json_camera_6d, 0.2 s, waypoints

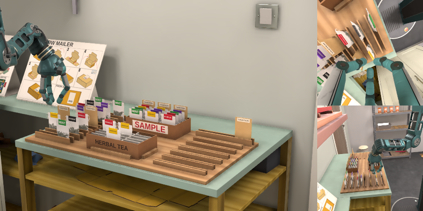R -372 -21 1869, 1 96 26, -100 1 3, 20, tips 0 -18 153, 16 9 152, -16 9 152. Base. Camera 614, -1 -96 -27
{"arm": {"position": [-0.372, -0.021, 1.869], "rotation": [-0.024, 0.264, -0.964, -1.000, 0.006, 0.026], "gripper": 0.020, "thumb": [0.000, -0.018, 0.153], "index": [0.016, 0.009, 0.152], "middle": [-0.016, 0.009, 0.152]}, "base": [0.000, 0.000, 0.000]}

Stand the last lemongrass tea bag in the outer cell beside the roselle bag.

{"arm": {"position": [-0.370, -0.003, 1.874], "rotation": [-0.011, 0.271, -0.963, -1.000, 0.005, 0.013], "gripper": 0.020, "thumb": [0.000, -0.018, 0.153], "index": [0.016, 0.010, 0.152], "middle": [-0.016, 0.010, 0.152]}, "base": [0.000, 0.000, 0.000]}
